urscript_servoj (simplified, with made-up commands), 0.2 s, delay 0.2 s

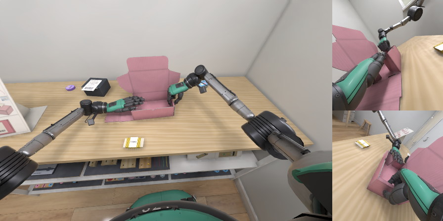R joints 54 28 -40 66 90 -80 -69, 554 -117 50, 0 16 -99, 4 99 16, 0, tips 15 37 123, 17 55 123, 7 45 60, -10 43 56, -22 41 51. L joints 53 33 -58 52 139 -67 -96, 547 110 3, 2 -62 -79, -16 78 -61, 27, tips 48 -106 75, 26 -143 97, 4 -153 102, -18 -145 97, -40 -123 85. Torso joints 285. Base. Head -8 43. Camera 111 -13 489, 67 -11 -74, -14 -99 1
right: servoj([0.9501, 0.4865, -0.6946, 1.1592, 1.5658, -1.3965, -1.1988])
right: rq_move(255)
right: set_thumb([0.015, 0.037, 0.123])
right: set_index([0.017, 0.055, 0.123])
right: set_middle([0.007, 0.045, 0.060])
right: set_ring([-0.010, 0.043, 0.056])
right: set_little([-0.022, 0.041, 0.051])
left: servoj([0.9239, 0.5806, -1.0157, 0.9050, 2.4341, -1.1712, -1.6825])
left: rq_move(182)
left: set_thumb([0.048, -0.106, 0.075])
left: set_index([0.026, -0.143, 0.097])
left: set_middle([0.004, -0.153, 0.102])
left: set_ring([-0.018, -0.145, 0.097])
left: set_little([-0.040, -0.123, 0.085])
set_torso([0.285])
set_base([0.000, 0.000, 0.0000])
set_head([-0.1455, 0.7536])

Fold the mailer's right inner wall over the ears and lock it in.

right: servoj([0.9930, 0.4466, -0.7819, 1.1158, 1.4544, -1.4065, -1.1452])
right: rq_move(254)
right: set_thumb([0.019, 0.065, 0.110])
right: set_index([0.021, 0.032, 0.111])
right: set_middle([0.006, 0.045, 0.063])
right: set_ring([-0.011, 0.042, 0.056])
right: set_little([-0.022, 0.042, 0.050])
left: servoj([0.9336, 0.5570, -1.0280, 0.8596, 2.4191, -1.1797, -1.6904])
left: rq_move(173)
left: set_thumb([0.052, -0.102, 0.079])
left: set_middle([0.004, -0.154, 0.102])
left: set_little([-0.040, -0.119, 0.088])
set_torso([0.283])
set_base([0.000, 0.000, -0.0002])
set_head([-0.1442, 0.7531])
